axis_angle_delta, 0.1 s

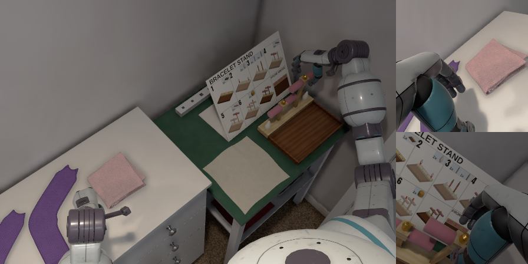R 693 -698 224, 4 1 -100, 98 18 4, 51, tips 21 27 153, 29 99 154, 6 98 154. L 561 241 265, 0 0 -100, -100 0 0, 60, tips 21 -18 153, 30 -98 154, 6 -98 154. Base. Camera 42 192 1364, 47 -28 -83, -51 -86 0

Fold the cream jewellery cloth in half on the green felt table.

right position: -0.1 0.0 0.1; rotation: -0.52 0.85 -0.06 0.1; gripper: 4.5; thumb: 0.0 0.0 0.0; index: 0.1 -0.8 0.1; middle: -0.1 -0.7 0.1
left position: 0.0 0.0 -0.1; gripper: 6.0; thumb: 0.0 0.0 0.0; index: 0.0 0.0 0.0; middle: 0.0 0.0 0.0
base: 0.0 0.0 0.0
